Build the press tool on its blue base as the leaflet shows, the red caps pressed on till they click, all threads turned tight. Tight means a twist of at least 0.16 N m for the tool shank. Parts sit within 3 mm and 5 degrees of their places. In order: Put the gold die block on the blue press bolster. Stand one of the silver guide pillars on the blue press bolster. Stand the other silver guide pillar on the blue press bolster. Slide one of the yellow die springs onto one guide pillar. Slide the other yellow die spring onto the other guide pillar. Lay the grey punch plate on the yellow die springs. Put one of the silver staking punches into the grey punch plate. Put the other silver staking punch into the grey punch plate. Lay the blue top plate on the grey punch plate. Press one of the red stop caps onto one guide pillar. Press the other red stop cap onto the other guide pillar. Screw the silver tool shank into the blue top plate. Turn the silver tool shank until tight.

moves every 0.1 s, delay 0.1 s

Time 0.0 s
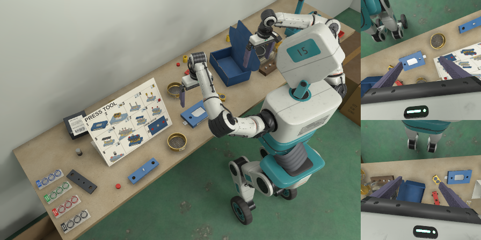C555 R600770536500600500411500454128e674717537 L518779477500600500411500454128e539727406

hold
R500498500 L500498500
R500492500e500492500 L500492500e500492500
R500485500e500484500 L500485500e500484500
R500479500e500480500 L500479500e500480500
R500474500e499479499 L500475500e501478501
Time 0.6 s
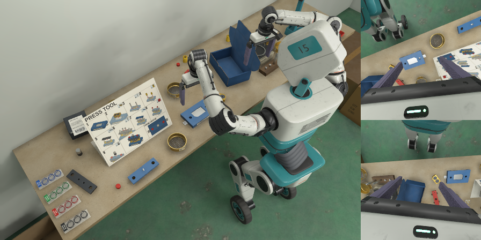C555 R600765536500600500411500454128e673714537 L518774477500600500411500454128e539723406

R500475500e499479499 L500475500e501478501
R500479500e500480500 L500479500e500480500
R500482500e500480500 L500482500e500481500
R500481500e500480500 L500481500e500480500
R500480500e500480500 L500480500e500480500
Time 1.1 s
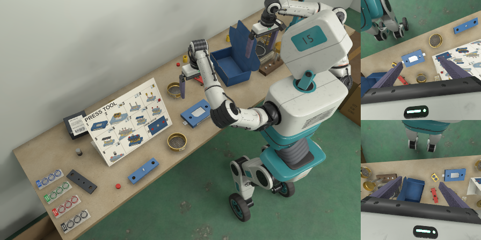C555 R600753536500600500411500454128e673702536 L518761477500600500411500454128e539711407

R500480500e500480500 L500480500e500480500
R500481500e500480500 L500481500e500480500
R500484500e501480501 L500484500e499481499
R500490500e501484502 L500489500e498485498
R500496500 L500496500
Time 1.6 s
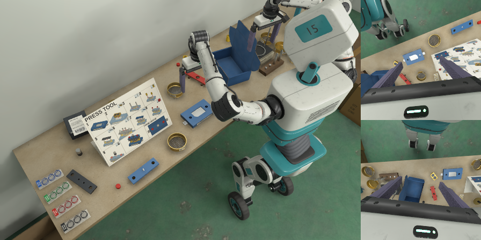C555 R600742536500600500411500454128e673689537 L518751477500600500411500454128e539699406

hold
hold
hold
hold
hold
L499500499500499500500
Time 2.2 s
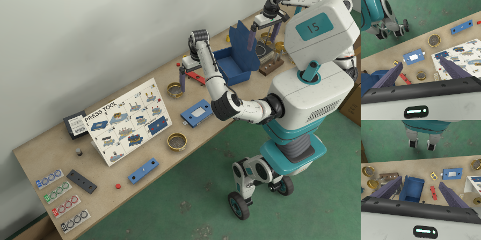C555 R600742536500600500411500454128e674689537 L518751477500600500411500454128e539699406

L498501498501497500500
L496502497502494500500e497506494
L495503496502492499500e495510493
L493505495503489499500e494513491
L492506494504487499500e493516489
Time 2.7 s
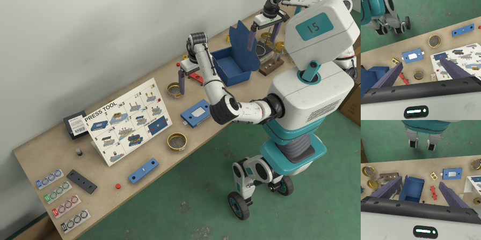C555 R600742536500600500411500454128e674689537 L516752475501600503417502445128e538701404

L491507494504485498500e491519488
L491510494504482497500e490523489
L490512496504481497500e489526489
L490513499505480497500e488529490
L491515502505478496500e486532493
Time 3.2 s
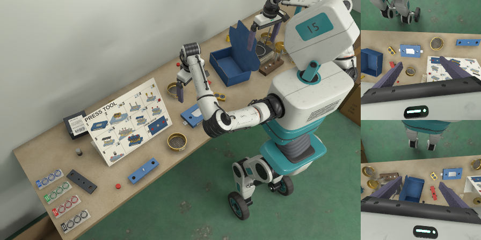C555 R600742536500600500411500454128e674689537 L511757473503599512439511421128e533713398

L493517505505478495500e485535496
L494517510505478494500e484536500
L496517515505477494500e483537506
L498516521505476494500e483538510
L501514527505477494500e482535518
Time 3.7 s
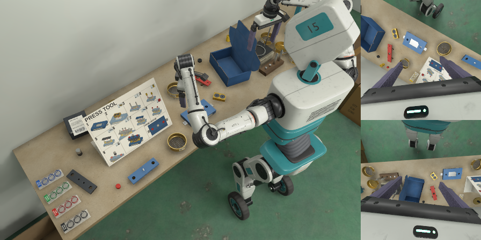C555 R600742536500600500411500454128e674689537 L508767478505597524480525405128e524733397

L504511533505478493500e480533525
L509509539505482492500e481532532
Re500500500 L517508544505491493500e483526537
L525508545504504494500e486518538
L532507542503516495500e488510537
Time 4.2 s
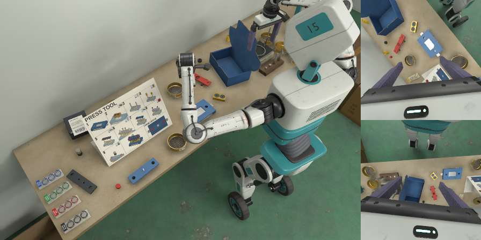C555 R600742536500600500411500454128e674689537 L515773502512593535510534406128e513753417

L536508538502523496500e491503535
L536506535502525498500e493498535
L536504531501525499500e495492535
Re501499501 L535502528501524501500e497487534
Re500502501 L534501525501523502500e499483533
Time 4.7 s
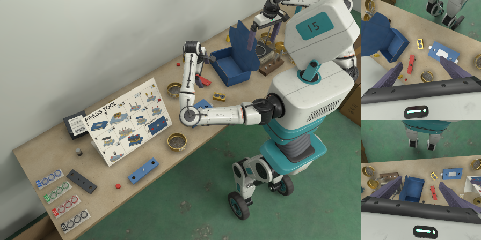C555 R600742536500600500411500454128e674688537 L535776520529592526468535412128e509750437

L531501521500522504500e502479532
L527501518499521505500e504476531
L523500515499519506500e506474528
L518500513499517507500e507475523
L514500510498515508500e509473520
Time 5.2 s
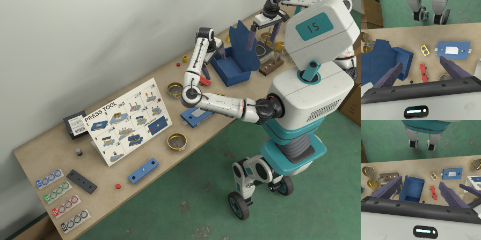C555 R600742536500600500411500454128e673689537 L550776530527596512433528431128e512737453

L510500508498513508500e510472517
L506499507498511508500e511473514
L503498506498510508500e512474512
L500498504498509508500e512476509
L498498503498507507500e511477506
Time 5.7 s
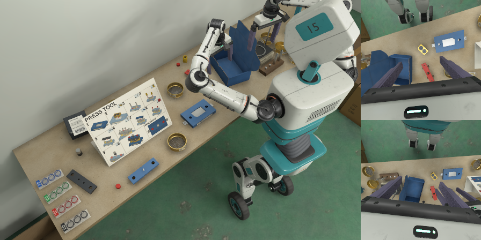C555 R600742536500600500411500454128e673689537 L553776533515599504418514445128e517725461

R500500500 L496497503499505507500e511479505
L495497502499504506500e510482503
L495497501499504505500e509486503
L495497501499503505500e507488502
L496497501499502504500e506491502
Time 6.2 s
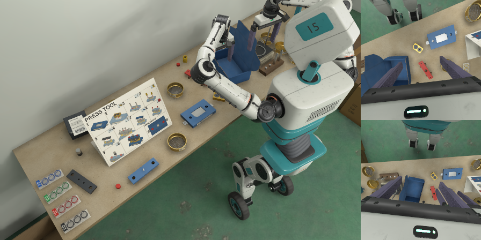C555 R600742536500600500411500454128e673689537 L550774535502600500412502453128e524713464

Le504494500
L499499500500500501500
hold
L500500500
hold
hold
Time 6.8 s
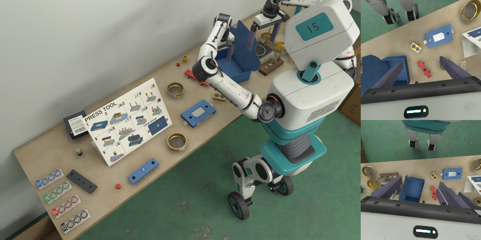C555 R600742536500600500411500454128e673689537 L549773535500600500411500454128e525711464

L503513500500506500496
L505528500500511500490
L507538500500514500500
L508543500500517500484e495514506
L509545500500518500500
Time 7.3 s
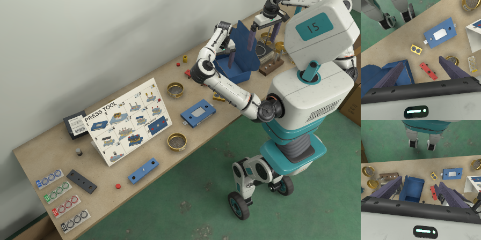C555 R600742536500600500411500454128e673689537 L552789535500600500403500474112e522717466

L509545500500518500494
L509545501501518500500
L509545501501518500494e498517511
L509545500500518500500e499517512
L508545500500517500496e500519513
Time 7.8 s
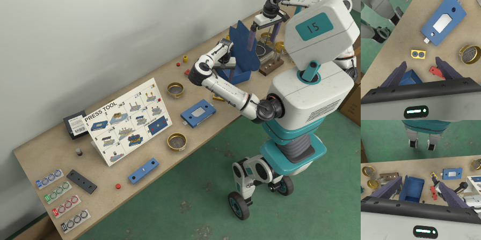C555 R600742536500600500411500454128e673689537 L557814535500600500400500509100e521727472

L507543500501515500500e500519511
L506539500501512500500e500518509
L504530500e501514508
L501520500500501500500
L500510501
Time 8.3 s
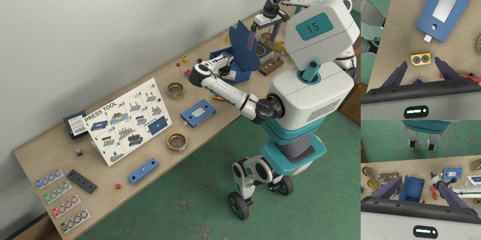C555 R600742536500600500411500454128e674689537 L560833535500600500404500526096e521735477

hold
hold
hold
hold
L500508500
L500516499
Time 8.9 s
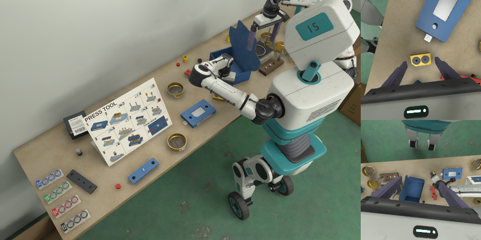C555 R600742536500600500411500454128e673689537 L560835535500600500404500526096e522737478

L499517499500501499500
L499514500
L500508500
hold
hold
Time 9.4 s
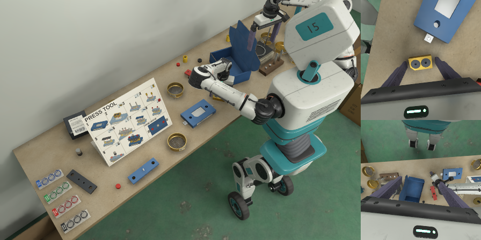C555 R600742536500600500411500454128e673689537 L560842535501600500404501527096e522741479

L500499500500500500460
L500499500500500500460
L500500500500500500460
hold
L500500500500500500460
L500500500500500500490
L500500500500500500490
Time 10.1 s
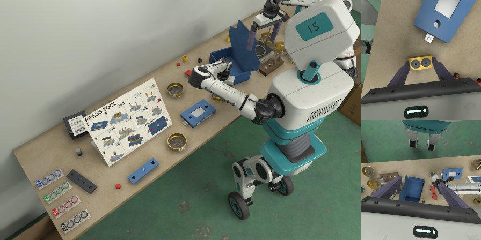C555 R600742536500600500411500454128e673689537 L560841535501600500404501527075e522741479

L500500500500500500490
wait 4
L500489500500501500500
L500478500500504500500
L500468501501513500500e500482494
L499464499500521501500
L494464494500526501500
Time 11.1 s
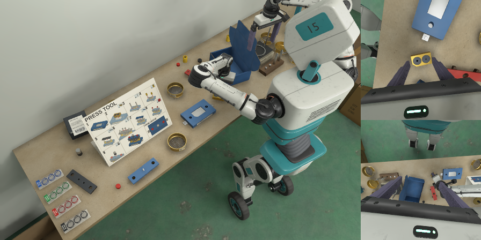C555 R600742536500600500411500454128e673689537 L560829535500600500411500545076e521734476

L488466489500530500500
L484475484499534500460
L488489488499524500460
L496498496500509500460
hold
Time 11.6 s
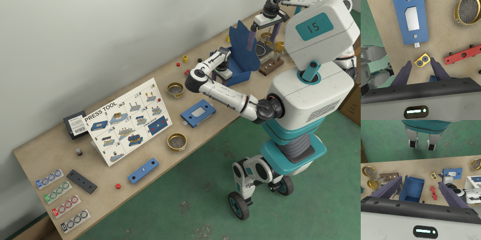C555 R600742536500600500411500454128e673689537 L554818529500600500438500579065e517732467

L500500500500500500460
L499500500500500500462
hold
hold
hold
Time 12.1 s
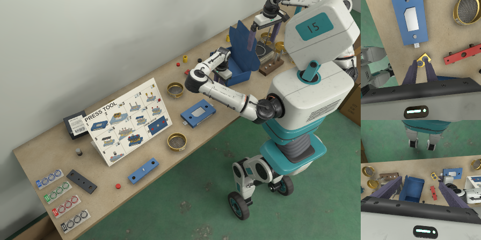C555 R600742536500600500411500454128e674689537 L554818529500600500439500579025e517732466

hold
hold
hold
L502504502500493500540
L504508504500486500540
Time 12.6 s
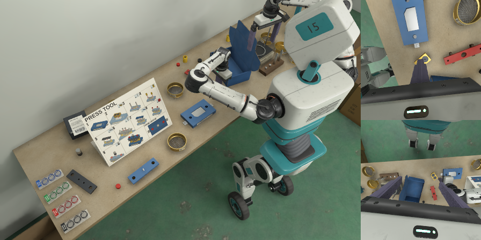C555 R600742536500600500411500454128e673689537 L554818530500600500438500578000e517732466

L505510506500484500540
L505509506500484500540
L506509505500483500538
L505509505500483500535
L505509505500484500500e505500510
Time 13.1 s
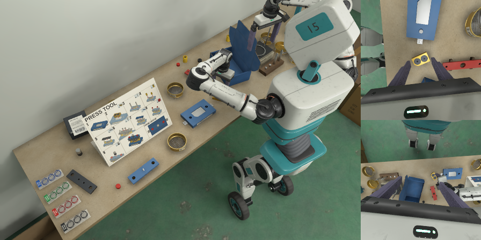C555 R600742536500600500411500454128e673689537 L557824533500600500415500552088e519734472

L505510505500485500509
L504513504500487500500
L503516503500490500500
L502516502500495500500
L501515501
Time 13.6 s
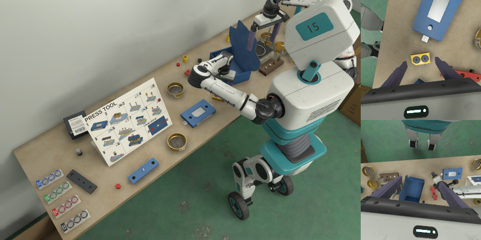C555 R600742536500600500411500454128e673689537 L559831535500600500406500533097e521735476

L500509500
hold
hold
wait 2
L500509500500499500500
L500516500
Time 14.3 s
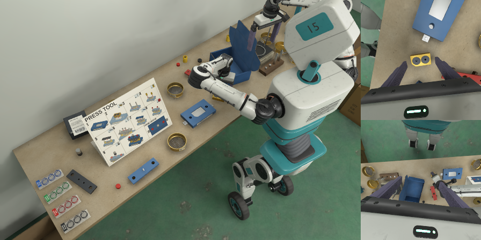C555 R600742536500600500411500454128e673689537 L559834535500600500406500533097e521738477

L500517500
L500514500
L500509500e501501502
hold
hold
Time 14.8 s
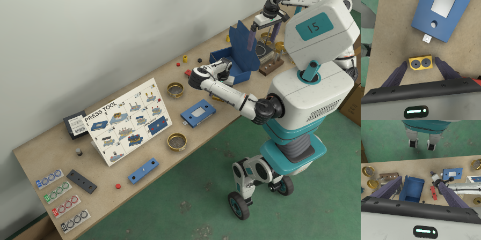C555 R600742536500600500411500454128e674689537 L559842535500600500405500532097e521741479

L500499500500500499460
L500499500500500499460
L500500500500500500460
hold
hold
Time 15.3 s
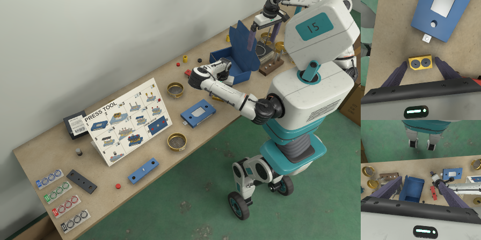C555 R600742536500600500411500454128e673689537 L559841535500600500405500532085e521741479

L500500499500500500460
L500500499500500500490
L500500500500500500490
L500500500500500500490
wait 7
L500488500500502500500
L500476500500506500500
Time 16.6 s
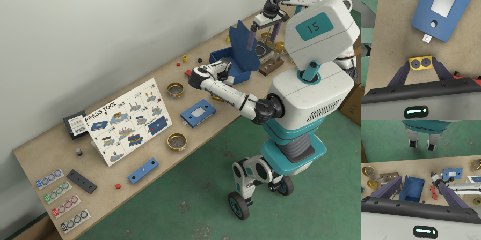C555 R600742536500600500411500454128e673689537 L559841534500600500405500533075e521741479

L500465501501515500500
L499459499501523500500
L492459492500530500500e495482482
L484465485500534501500e492485475
L480476481500537501500e489494471
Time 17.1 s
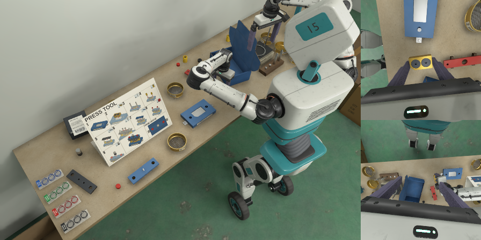C555 R600742536500600500411500454128e673689537 L557822532500600500426500568075e519733472

L478486479500540500500e489500470
L475494475500541500500e489504467
L472497472500541501500e489507463
L469497470500541501500e491509461
L469498470500541500500e493510459
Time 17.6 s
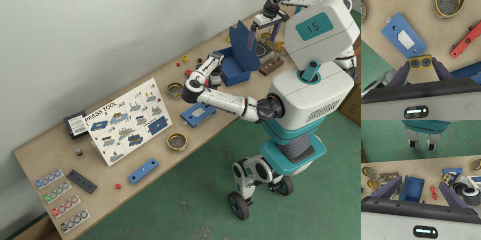C555 R600742536500600500411500454128e674689537 L541816517500600500502500600075e512735449

L471501472500541500500e496510462
L475503475500539501500e498510467
L479508479500535501500e500511476
L483516483499530500500e500509483
L489523491500523500500
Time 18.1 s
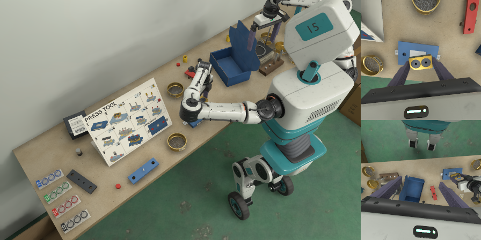C555 R600742536500600500411500454128e673689537 L528820505500600500562500579075e510740433

L496527497500516501500
L500523500500509501500
L501515501
L501508500
L501504500
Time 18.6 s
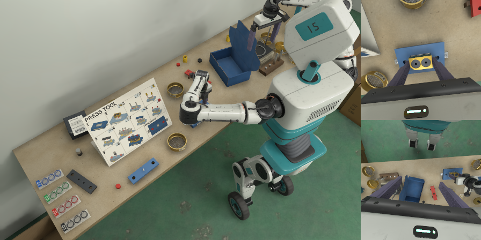C555 R600742536500600500411500454128e674689537 L527832503500600500577500564075e510744433

hold
hold
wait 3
L500499499
L500502499
L500504500
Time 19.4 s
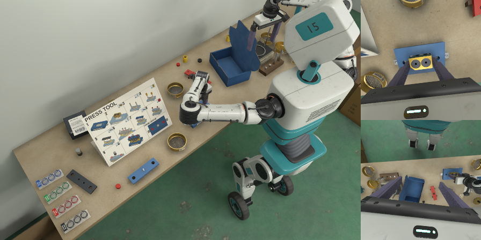C555 R600742536500600500411500454128e674689537 L527833503500600500577500564075e510744433

L500503500
L500503500
L500503500
L500504500
L500504500
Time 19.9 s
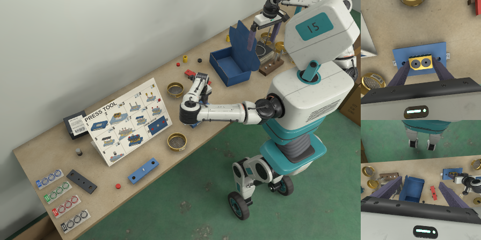C555 R600742536500600500411500454128e674689537 L527836503500600500577500564075e510745434

L500502500
L500498500
hold
hold
hold
